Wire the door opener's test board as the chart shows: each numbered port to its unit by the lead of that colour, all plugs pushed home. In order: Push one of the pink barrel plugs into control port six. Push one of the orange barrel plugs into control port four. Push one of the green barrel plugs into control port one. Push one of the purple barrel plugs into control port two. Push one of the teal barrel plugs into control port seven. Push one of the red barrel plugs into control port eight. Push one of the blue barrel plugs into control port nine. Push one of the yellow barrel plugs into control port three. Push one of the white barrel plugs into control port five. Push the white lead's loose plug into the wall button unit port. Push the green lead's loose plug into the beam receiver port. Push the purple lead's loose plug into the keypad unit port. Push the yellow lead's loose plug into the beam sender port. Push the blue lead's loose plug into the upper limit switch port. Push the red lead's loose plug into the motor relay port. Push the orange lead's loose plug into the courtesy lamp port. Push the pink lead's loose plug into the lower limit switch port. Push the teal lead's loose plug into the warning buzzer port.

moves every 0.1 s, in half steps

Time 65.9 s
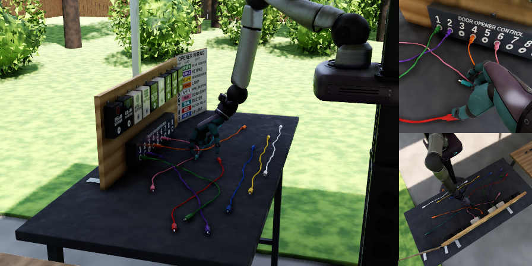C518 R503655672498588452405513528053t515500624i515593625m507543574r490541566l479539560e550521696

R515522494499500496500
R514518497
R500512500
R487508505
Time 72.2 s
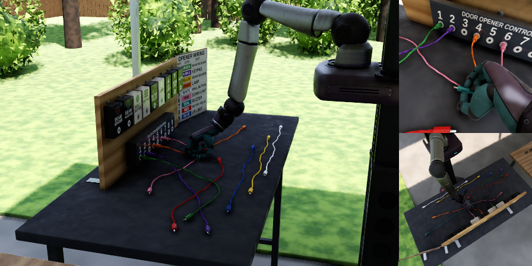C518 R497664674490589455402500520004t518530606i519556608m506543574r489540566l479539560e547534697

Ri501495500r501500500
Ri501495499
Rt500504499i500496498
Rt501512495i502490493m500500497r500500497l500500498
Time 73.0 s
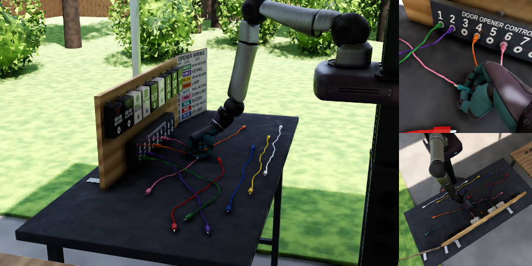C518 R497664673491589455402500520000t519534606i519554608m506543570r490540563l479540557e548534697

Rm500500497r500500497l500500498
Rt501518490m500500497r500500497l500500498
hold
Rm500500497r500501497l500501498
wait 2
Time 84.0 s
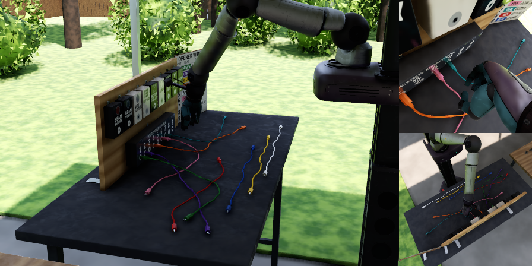C518 R484644696489596473486526596005t517533606i518561608m506543574r490540566l479539559e532523635

R525494476509460479500
R526496473511458479500
R524496474512460481500
R526498473512460481500
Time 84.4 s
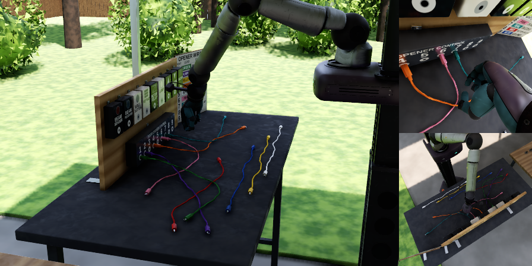C518 R489644691507598479466522591005t517533606i518561608m506543574r490540566l479539559e533521632

R526498473515460482500
R528496472515460482500
R528496472517460483500
R528496472518460485500
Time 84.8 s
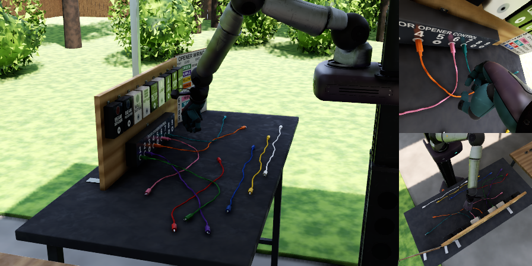C518 R494643687522597492447519583005t517533606i518561608m506543574r490540566l479539559e534520625

R530498472518460485500
R529498470519460487500
R529498470520460486500
R529498470521460488500
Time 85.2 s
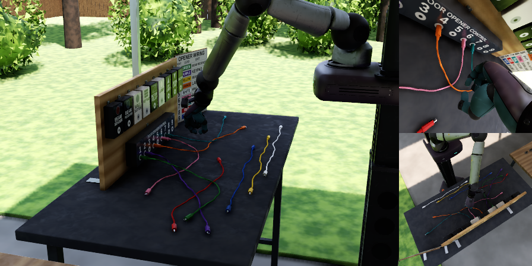C518 R499643682530595510429515569005t517533606i518561608m506543574r490540566l479539559e537520616

R532500471522460490500
R532500471523460492500
R534500470523460492500
R533498469523460494500
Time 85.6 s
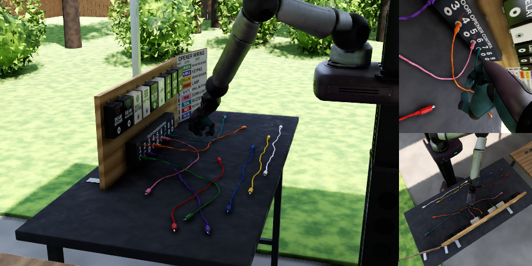C518 R504643677530591530415511552005t517533606i518561608m506543574r490540566l479539559e541523604

R534498470525460493500
R534498470526462495500
R536500470525462497500
R536500470525462499500
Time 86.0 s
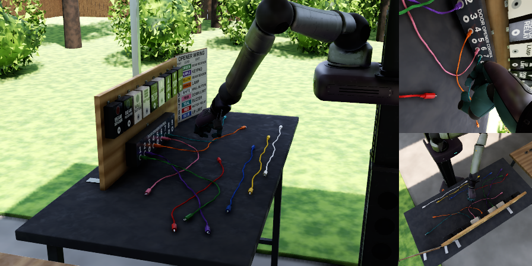C518 R510643672524584549406508532005t517533606i518561608m506543574r490540566l479539559e549529590

R536502472525460499500e563556421
R535504472526460501500
R531514476525460504500
R528526479525462504500
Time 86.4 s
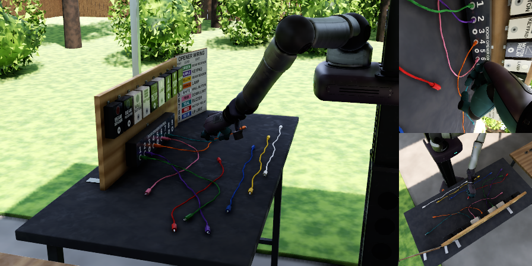C518 R514644668509575566400504509005t517533606i518561608m506543574r490540566l479539559e561540576

R520544486524462506500
R514556493524464506500
R510556498519470506500
R506546500515478505500e559598491
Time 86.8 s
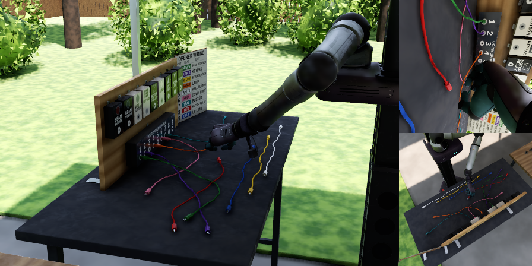C518 R516652667493565575401501489005t517533606i518561608m506543574r490540566l479539559e575563568

R504528500508486504500
hold
hold
hold
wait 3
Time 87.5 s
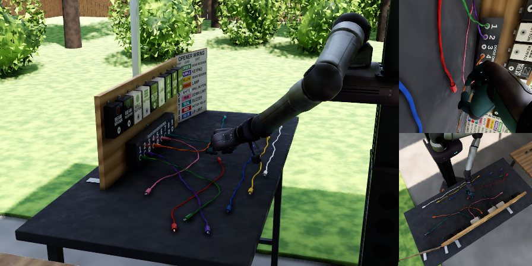C518 R516655667488563577401500485005t517533606i518561608m506543574r490540566l479539559e579570568

R501498504
hold
hold
hold
hold
